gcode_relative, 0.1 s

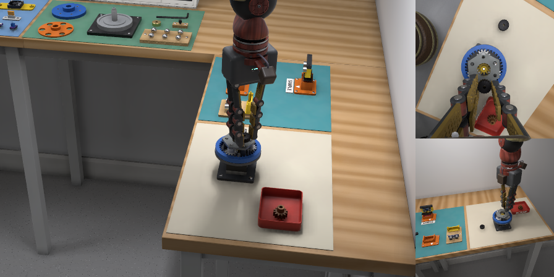R 728 210 114, 0 1 -100, 88 47 0, 22. Camera 754 -922 849, -7 83 -56, 99 10 2

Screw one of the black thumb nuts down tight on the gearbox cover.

G91 G1 X-0.1 Y0.3 Z-1.9 A0.0 B0.0 C0.0 S16.0
